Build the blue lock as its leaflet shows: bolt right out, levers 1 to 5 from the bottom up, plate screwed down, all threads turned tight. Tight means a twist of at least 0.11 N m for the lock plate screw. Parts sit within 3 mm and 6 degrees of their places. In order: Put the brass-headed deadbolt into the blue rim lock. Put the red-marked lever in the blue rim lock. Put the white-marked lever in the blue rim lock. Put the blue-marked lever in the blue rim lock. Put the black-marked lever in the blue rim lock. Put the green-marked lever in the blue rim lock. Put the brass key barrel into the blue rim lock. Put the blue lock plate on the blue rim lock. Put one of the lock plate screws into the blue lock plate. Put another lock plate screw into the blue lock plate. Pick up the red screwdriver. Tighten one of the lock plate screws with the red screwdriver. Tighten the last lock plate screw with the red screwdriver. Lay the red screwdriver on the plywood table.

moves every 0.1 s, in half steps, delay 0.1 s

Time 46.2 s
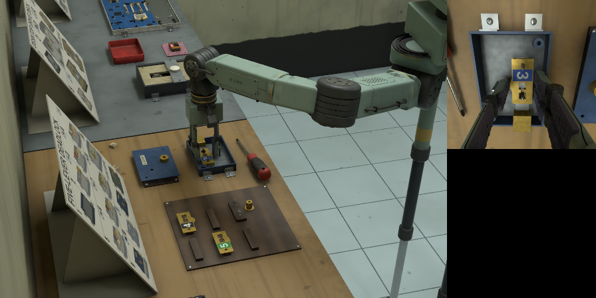C533 R487766644500600499404500472037e558701590

R500456496500500504513e508486498
R496448480498500516500
R492456460494500528500
R487468432492500536500
R485478408492500536500
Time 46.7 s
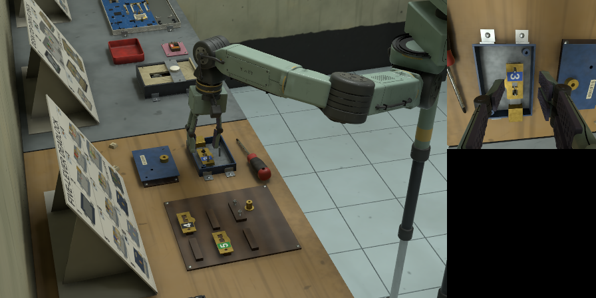C533 R486756638486599497405486473050e564697587

R483486388492500530500
R483490386490500520500
R483496386490498510500
R483500382492498504500
R485504382496498496500
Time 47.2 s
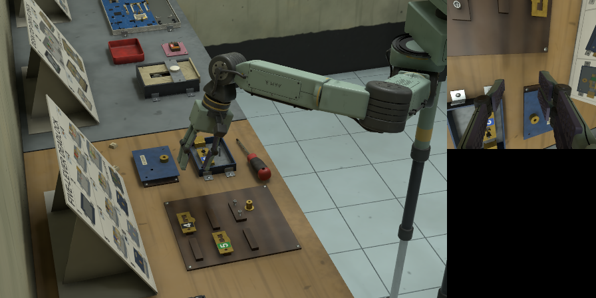C533 R481753605467594488410465474050e583697575

R485506388498500492500
R487510388500500486500
R489516394502498480500
R491526422504498480500
R494528454506500484500
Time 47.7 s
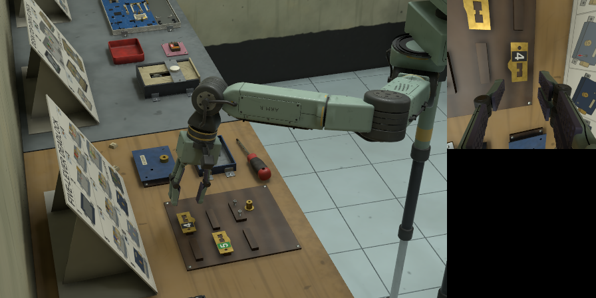C533 R478756579479597489406477473050e581701575

R498518478504500490500
R500508492
R498500500498500500500
hold
R500500502500500498494
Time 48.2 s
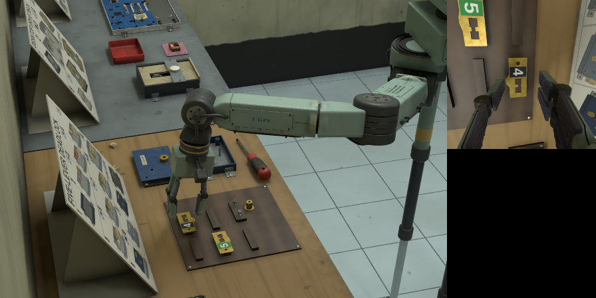C533 R477759575485598492405483473050e577704576

R500508502504500492500
R502514502508500486500
R502520500510500482500
R502520500510500482500
R502522502506500488500
